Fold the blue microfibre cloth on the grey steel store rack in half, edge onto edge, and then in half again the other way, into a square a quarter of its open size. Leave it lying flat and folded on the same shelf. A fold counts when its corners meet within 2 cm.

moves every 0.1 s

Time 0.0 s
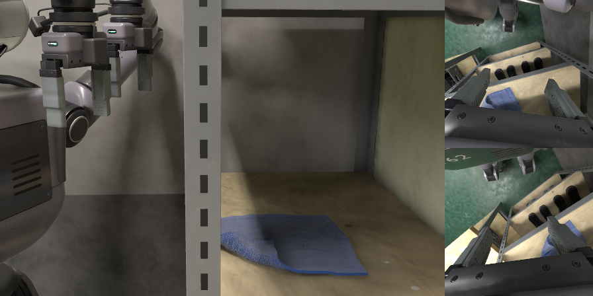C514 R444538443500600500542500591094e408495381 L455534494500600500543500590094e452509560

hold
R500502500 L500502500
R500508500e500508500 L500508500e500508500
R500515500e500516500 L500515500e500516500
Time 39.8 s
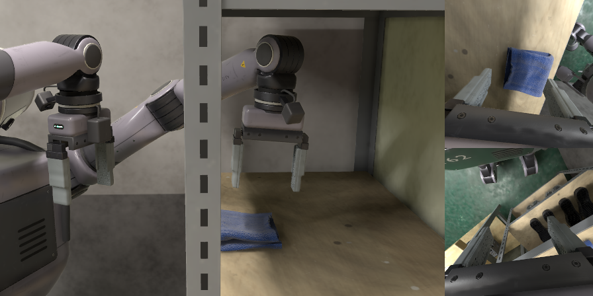C514 R444568443500600500542500591094e408525381 L518567449493600499400493497090e476540498

L500500500
hold
L500500500
hold
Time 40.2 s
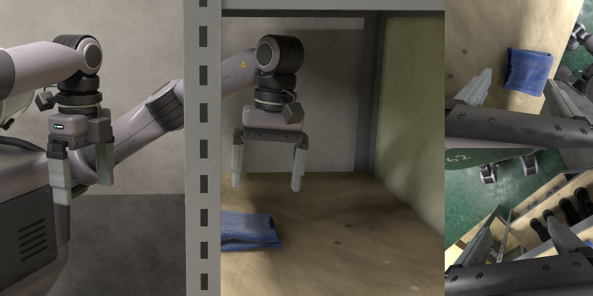C514 R444568443500600500542500591094e408525381 L518567449493600499400493497090e476540498

hold
hold
hold
hold
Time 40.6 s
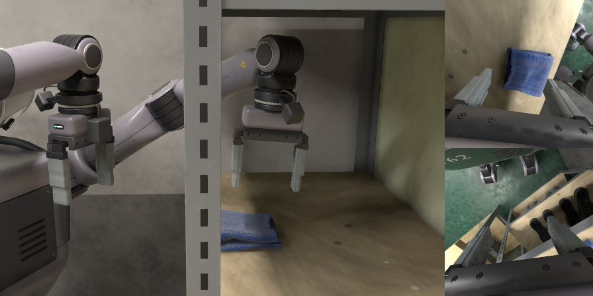C514 R444568443500600500542500591094e408525381 L518567449493600499400493497090e476540498

done
